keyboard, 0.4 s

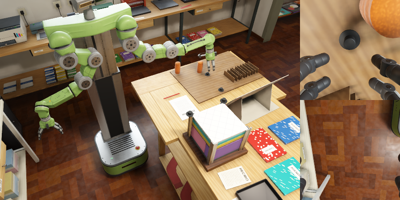R -772 1264 977, -11 99 -8, 91 14 40, 126, tips 18 -74 147, 18 74 147, -18 74 147, -18 -74 147. L 427 1125 1485, 18 98 -2, 9 0 100, 56, tips 18 36 147, 18 -36 147, -18 -36 146, -18 36 146. Base. Camera 2070, -4 70 71, 100 6 0

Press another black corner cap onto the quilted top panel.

L> f16 x22 thumb 0 -12 0 index 0 12 0 middle 0 12 0 ring 0 -12 0
